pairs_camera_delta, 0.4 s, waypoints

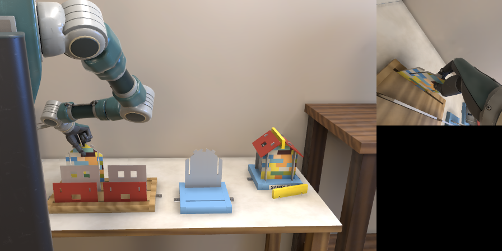R -400 102 1306, 37 88 32, -4 -32 95, 0, tips 16 38 124, 25 51 126, 8 51 125, -10 41 57, -21 40 52. Base. Camera 673, 1 -95 -32

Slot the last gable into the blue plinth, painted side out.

position x=+0 y=-27 z=-9 rotation rx=-0.1 ry=-0.1 rz=+0.0 thumb thumb_x=+3 thumb_y=+29 thumb_z=-13 index index_x=-5 index_y=-12 index_z=-5 middle middle_x=-4 middle_y=-12 middle_z=-6 ring ring_x=+0 ring_y=+0 ring_z=+0 little little_x=+0 little_y=+0 little_z=+0 | base forward=+0 left=+0 turn_left=+0.0
